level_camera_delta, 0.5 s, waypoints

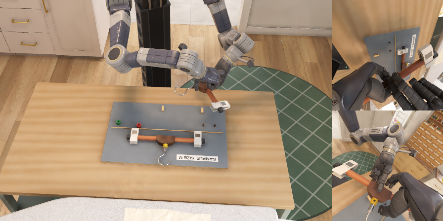R 160 1062 1039, -8 99 11, 93 3 37, 58, tips 15 10 124, 24 83 125, 7 83 125, -10 40 66, -21 39 60. L 158 1078 1068, -88 4 -47, -9 -99 9, 16, tips 16 -31 124, 23 -62 125, 6 -61 125, -10 -43 55, -22 -42 50. Base. Camera 1266, 0 76 65, 100 0 0

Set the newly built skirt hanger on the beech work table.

R500504500500500500492t500504500i500495500m500496500r500500499l500500499 L500499500500500500484t503472489i498513496m499515493r500500500l500500500 B500500500
